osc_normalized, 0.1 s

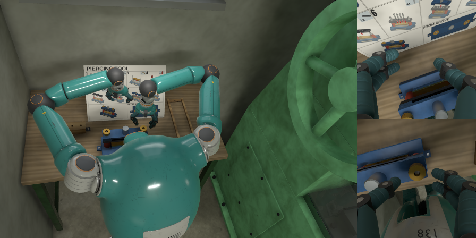R 289 -76 186, -1 -1 -100, -33 -94 1, 49, tips 0 -34 146, 12 31 147, -12 33 147. L 445 -4 210, 29 -18 -94, -53 -85 0, 54, tips 0 36 146, 12 -35 147, -12 -34 147. Base. Camera -430 243 1216, 52 -37 -77, -38 -91 18

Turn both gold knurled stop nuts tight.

[0.006, -0.001, -0.055, 0.000, 0.000, 0.000, 0.37, 0.000, 0.016, 0.000, 0.000, -0.019, 0.000, 0.000, -0.015, 0.000, 0.000, 0.000, 0.000, 0.000, 0.000, 0.000, 0.14, 0.000, 0.000, 0.000, 0.000, 0.000, 0.000, 0.000, 0.000, 0.000, 0.000, 0.000, 0.000]
